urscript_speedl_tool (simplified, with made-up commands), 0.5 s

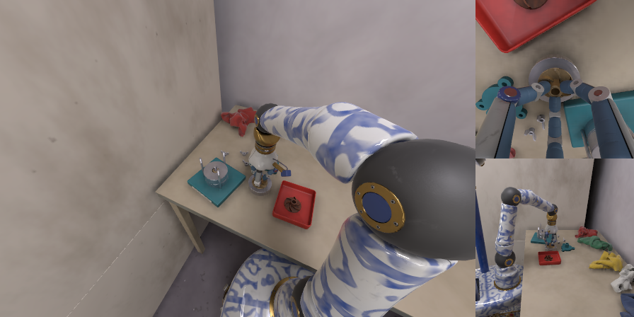R 81 503 373, 0 100 1, -99 0 -17, 15, tips 0 -15 146, 14 9 146, -12 7 146. Base. Camera 553, 0 73 68, 100 0 0

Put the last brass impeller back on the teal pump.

speedl(in_tool([-0.012, 0.040, -0.128, 0.00, 0.00, 0.00]), a=5)
rq_move(255)
set_thumb([0.000, 0.000, 0.000])
set_index([0.000, 0.000, 0.000])
set_middle([0.000, 0.000, 0.000])
set_base([0.000, 0.000, 0.000])
